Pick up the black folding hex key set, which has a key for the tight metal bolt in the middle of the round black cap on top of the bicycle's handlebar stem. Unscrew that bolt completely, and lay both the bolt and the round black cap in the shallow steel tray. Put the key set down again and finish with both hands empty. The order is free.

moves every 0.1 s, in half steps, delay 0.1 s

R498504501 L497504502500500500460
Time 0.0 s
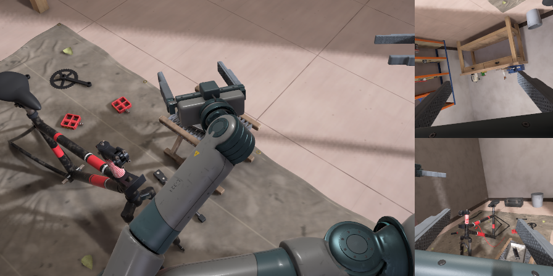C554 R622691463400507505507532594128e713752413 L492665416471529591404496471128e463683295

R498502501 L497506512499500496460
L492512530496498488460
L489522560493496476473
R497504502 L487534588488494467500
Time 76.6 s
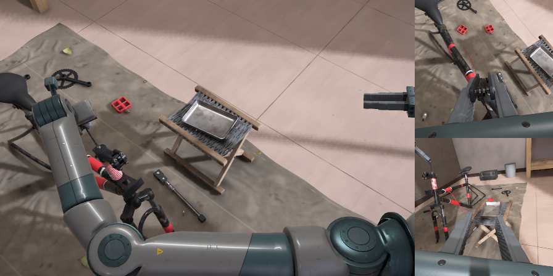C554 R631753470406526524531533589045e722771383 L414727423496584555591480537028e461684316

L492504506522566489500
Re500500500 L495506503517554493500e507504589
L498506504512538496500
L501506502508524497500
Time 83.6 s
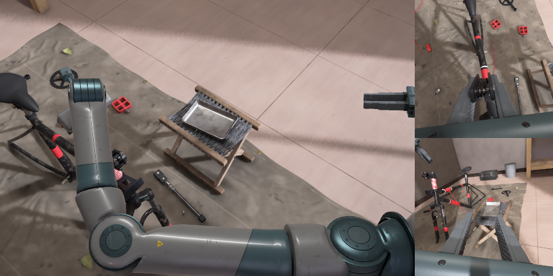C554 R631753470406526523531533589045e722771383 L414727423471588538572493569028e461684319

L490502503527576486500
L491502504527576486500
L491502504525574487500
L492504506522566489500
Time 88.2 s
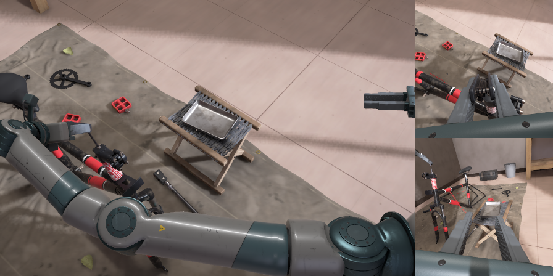C554 R631753470406526524531533589045e722771383 L414730423530571564595470489028e462689332

L497502502
L495492503496498501500
L491486504494490502500
L493480505493482505500
L494486502495482503500
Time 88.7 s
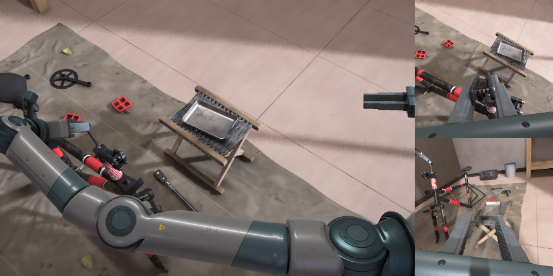C554 R631753470406526523531533589045e722771383 L413728424528573563595470492028e462689332

L498496501
hold
hold
hold
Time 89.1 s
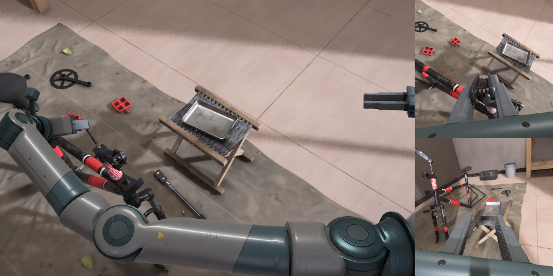C554 R631753470406526524531533589045e722771383 L413727424523574563596472499028e461687327

hold
L498510501502510499500
L498516501505520497500
L501520502505520497500
L502520503
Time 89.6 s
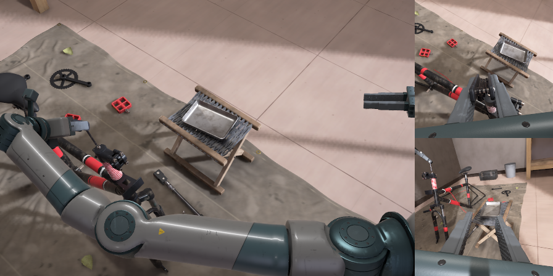C554 R631753470406526524531533589045e722771383 L413728424527573563595471493028e462688330

L503516500
L502512499
L500512497
L499512498
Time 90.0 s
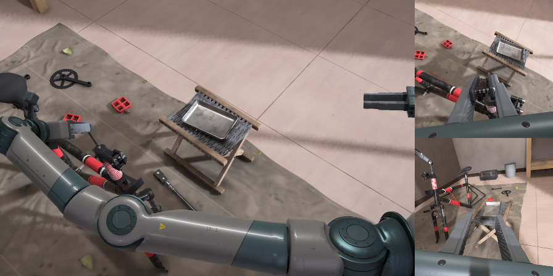C554 R631753470406526523531533589045e722771383 L414730424530572563595470489028e462689333

L499512498
hold
hold
hold
L498504501495488503500
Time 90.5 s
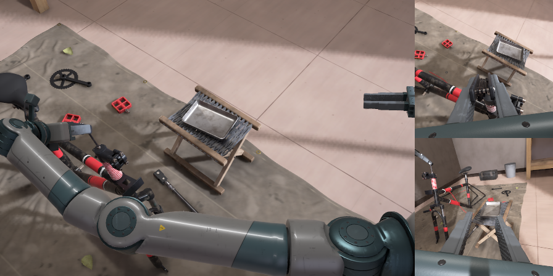C554 R631753470406526524531533589045e722771383 L414731423530572563595470489028e462689332

L498504501492476506500
L499504498484458509500
L500504497481444511500
L500504497479434512500
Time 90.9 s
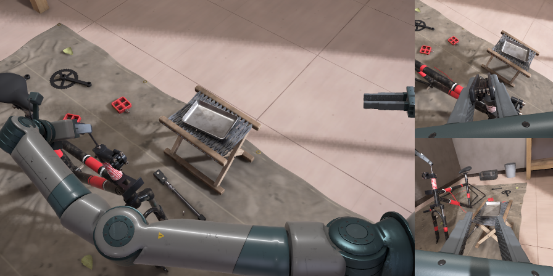C554 R631753470406526523531533589045e722771383 L414731423521575562596472500028e461688325

L502504496478430514500
L502504496478428514500
L502506499477428512500
L501506502477428512500
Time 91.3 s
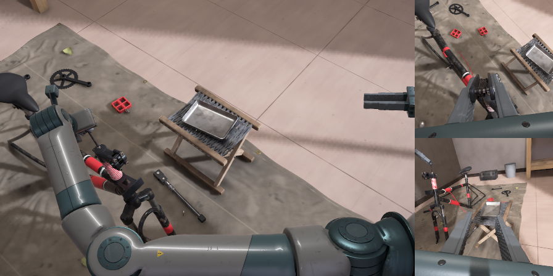C554 R631753470406526524531533589045e722771383 L415730423493583555590482539028e461683313

L500506500478428511500
L500504500478428511500
L500504500478426511500
L500504500477426512500e506526601
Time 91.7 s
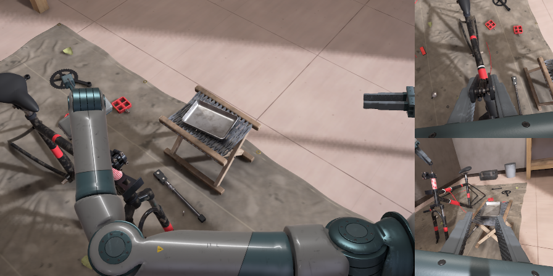C554 R631753470406526523531533589045e722771383 L416730423468587537569494572028e461685318

L501504502477426512500
L501504502477426512500
L501504502478426511500
L501506502478426511500e533510632
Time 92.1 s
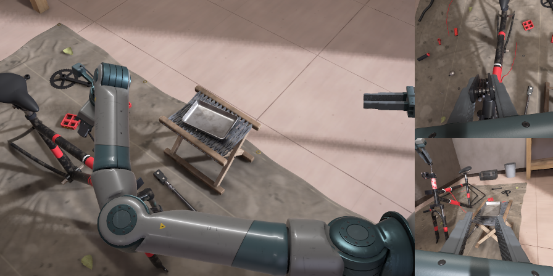C554 R631753470406526524531533589045e722771383 L416730423453588510535508593028e462690336

L502504503478426511500
L502504503478426511500
L502506503478428511500
L502506503483438510500
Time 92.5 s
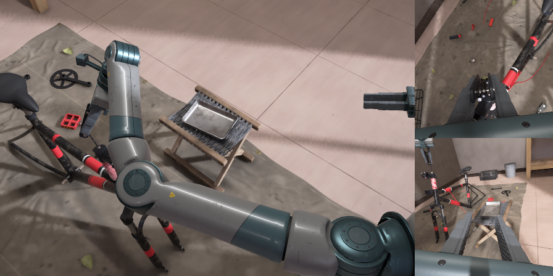C554 R631753470406526524531533589045e722771383 L416730424450584480494520598028e469691357

L503504505487450509500
L502504503492470506500
L500500503
L495494503
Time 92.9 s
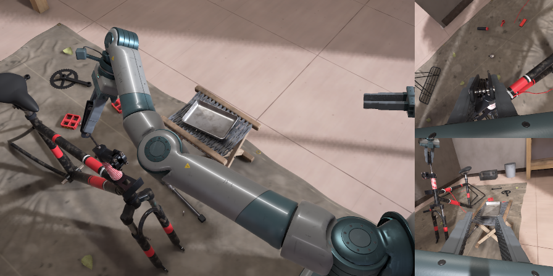C554 R631753470406526524531533589045e722771383 L417730424455579458464527589028e478690375

L493486505502502499500
L493486505505516497500
L495492503508532494500
L493498500513552491500
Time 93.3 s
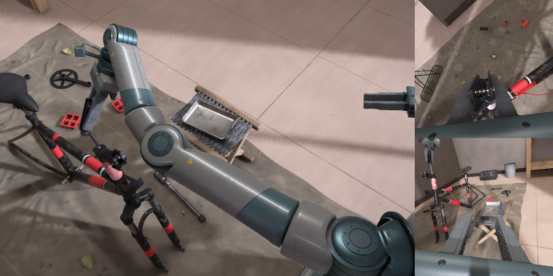C554 R631753470406526524531533589045e722771383 L416728424455579458464527589028e479689376

L493500497517564490500e436502369
L495498496521572488500
L495498496522574486500
L496500498521576485500
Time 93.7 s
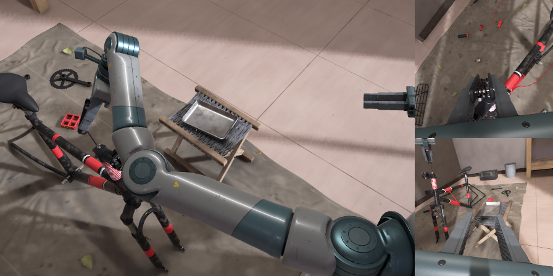C554 R631753470406526523531533589045e722771383 L415727424449584480495520598028e469690358

L494500499521576485500
L494500499522576486500
L494500499522576486500
L494500502524576485500
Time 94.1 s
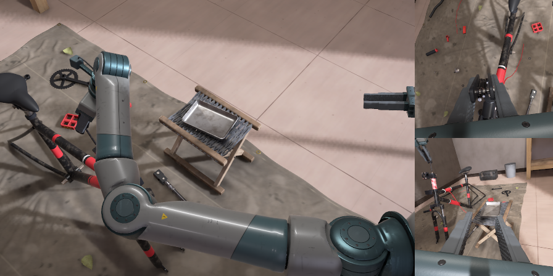C554 R631753470406526523531533589045e722771383 L415726424454588510536508593028e463689337

L494502502524576485500
L494502502524576485500
L493502500525576487500
L491502501525574487500
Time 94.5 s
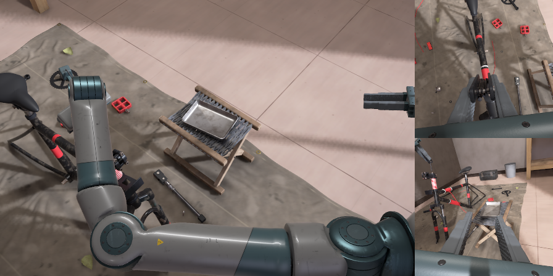C554 R631753470406526523531533589045e722771383 L414726424471588537571494570028e461685321

L491502501527574486500
L490504503525574487500
L491504504525572487500
L492504506522564489500
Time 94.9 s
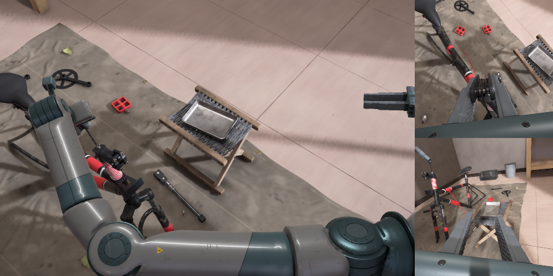C554 R631753470406526524531533589045e722771383 L413726423498583555592480534028e461684317

L495504503519554492500
L498506504514538495500
L501508502508524497500
hold
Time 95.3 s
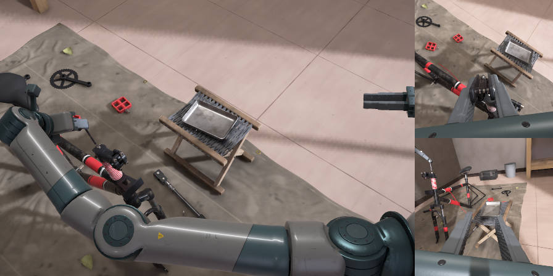C554 R631753470406526524531533589045e722771383 L413726424522576561596472501028e461688329

hold
L498504501
hold
hold
L497510502503506498500
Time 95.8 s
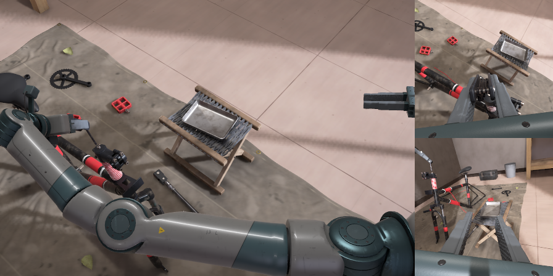C554 R631753470406526524531533589045e722771383 L413727424525575561596472496028e462689332

L500514503505512497500
L501518502
L503518500
L502516499
